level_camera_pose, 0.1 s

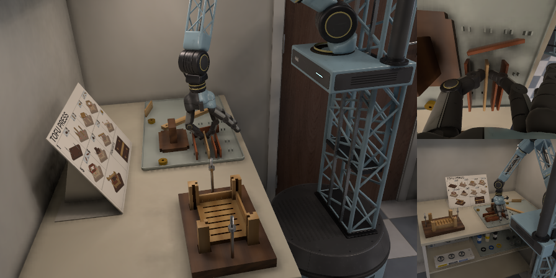R -44 642 1227, 8 100 1, 99 -8 13, 1, tips 0 -13 176, 30 123 159, 0 11 178, -30 122 159. Camera 687, -2 48 88, 100 4 0
R489660557508600501599492513001t500500500i500500500m500500500r500500500

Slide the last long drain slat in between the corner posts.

R489660557508600501599492513000t500526486i500492506m500461475r500492506
